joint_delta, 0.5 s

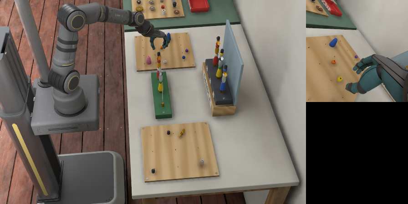R joints -52 16 -18 107 -24 26 44, 473 253 73, 0 -1 -100, 98 18 0, 36, tips 13 15 105, 20 63 106, 6 64 105. Torso joints 491. Base. Camera 360 -1191 1286, 3 67 -74, 100 -8 -3

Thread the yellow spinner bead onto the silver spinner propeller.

R463548467509487451544501t500500500i500500500 B500500500
